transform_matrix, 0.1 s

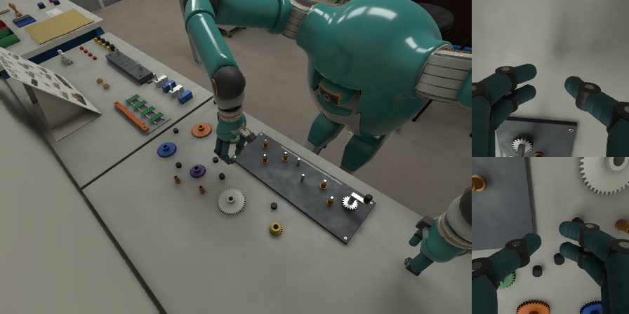R 523 -54 82, 9 1 -100, 99 12 9, 17, tips 0 -18 145, 12 17 147, -12 17 147. L 401 413 71, -6 0 -100, 99 11 -6, 27, tips 0 23 146, 12 -21 147, -12 -22 147. Base. Camera 747 326 639, -32 -52 -79, -77 62 -10
right matrix: -0.116 0.989 0.093 0.523 0.993 0.116 0.012 -0.054 0.001 0.094 -0.996 0.082; gripper: 0.017; thumb: 0.000 -0.018 0.145; index: 0.012 0.017 0.147; middle: -0.012 0.017 0.147
left matrix: -0.112 0.992 -0.058 0.401 0.994 0.112 -0.003 0.413 0.004 -0.058 -0.998 0.071; gripper: 0.027; thumb: 0.000 0.023 0.146; index: 0.012 -0.021 0.147; middle: -0.012 -0.022 0.147
base: 0.000 0.000 0.000

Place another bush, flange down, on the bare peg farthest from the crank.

right matrix: -0.116 0.988 0.101 0.568 0.993 0.116 0.013 -0.079 0.002 0.102 -0.995 0.080; gripper: 0.018; thumb: 0.000 -0.017 0.145; middle: -0.012 0.016 0.147
left matrix: -0.112 0.992 -0.058 0.401 0.994 0.112 -0.002 0.413 0.004 -0.058 -0.998 0.071; gripper: 0.028; index: 0.012 -0.022 0.147; middle: -0.012 -0.023 0.147
